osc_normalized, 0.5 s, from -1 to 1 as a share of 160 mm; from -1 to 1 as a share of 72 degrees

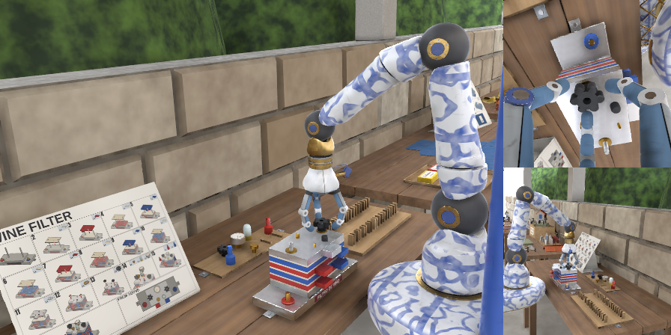R 383 29 149, 0 -1 -100, -70 72 0, 53, tips 0 -34 147, 30 18 147, -30 18 147. Base. Camera -229 998 630, 63 -73 -28, -77 -64 -5

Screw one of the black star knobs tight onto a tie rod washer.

[0.001, 0.003, -0.002, 0.000, 0.001, 0.049, 0.35, 0.000, 0.038, 0.004, -0.036, -0.017, -0.002, 0.034, -0.020, 0.003, 0.000, 0.000, 0.000]
